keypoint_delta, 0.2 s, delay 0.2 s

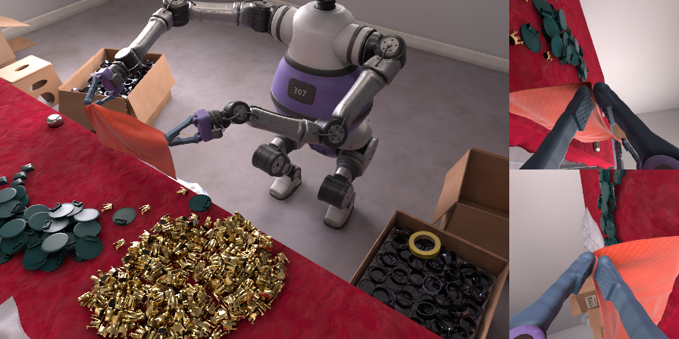R -527 698 1051, -41 21 -89, 45 89 0, 1. L -249 700 868, -88 8 -48, -7 -100 -4, 2. Camera 1590, -1 69 73, 100 2 0

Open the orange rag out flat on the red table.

R500500500502504500498496500 L500500500500504500500495499
